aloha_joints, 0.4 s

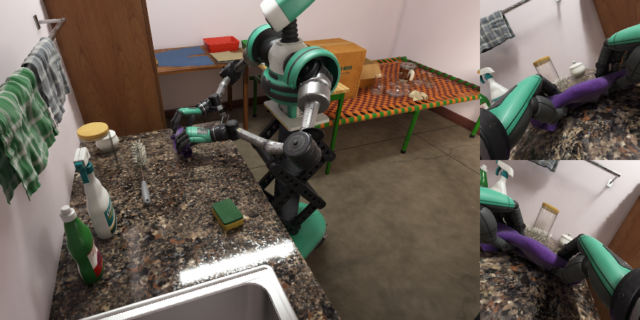R joints 33 48 -63 123 -28 -49 92, 499 -53 176, 60 31 -73, 76 5 65, 8, tips 14 33 125, 21 60 127, 4 52 125, -12 47 122, -28 49 110. L joints 49 52 -80 123 -28 -55 104, 501 62 175, 60 -30 -74, -77 3 -64, 5, tips 16 -34 124, 21 -54 124, 4 -55 124, -13 -58 122, -29 -61 110. Torso joints 295. Base. Camera 606 1126 826, -26 -78 -57, -95 32 -1
[0.860, 0.914, -1.403, 2.146, -0.487, -0.956, 1.807, 0.06, 0.016, -0.034, 0.124, 0.021, -0.054, 0.124, 0.004, -0.055, 0.124, -0.013, -0.058, 0.122, -0.029, -0.061, 0.110, 0.572, 0.839, -1.100, 2.144, -0.492, -0.860, 1.598, 0.08, 0.014, 0.033, 0.125, 0.021, 0.060, 0.127, 0.004, 0.052, 0.125, -0.012, 0.047, 0.122, -0.028, 0.049, 0.110, 0.295, 0.000, 0.000, 0.000]

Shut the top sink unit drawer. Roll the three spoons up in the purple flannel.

[0.824, 0.928, -1.415, 2.181, -0.534, -0.986, 1.824, 0.00, 0.016, -0.045, 0.121, 0.021, -0.052, 0.123, 0.004, -0.055, 0.124, -0.013, -0.055, 0.121, -0.027, -0.059, 0.109, 0.545, 0.859, -1.123, 2.176, -0.539, -0.881, 1.629, 0.00, 0.015, 0.042, 0.122, 0.021, 0.051, 0.124, 0.004, 0.049, 0.124, -0.012, 0.047, 0.122, -0.028, 0.050, 0.110, 0.295, 0.000, 0.000, 0.000]
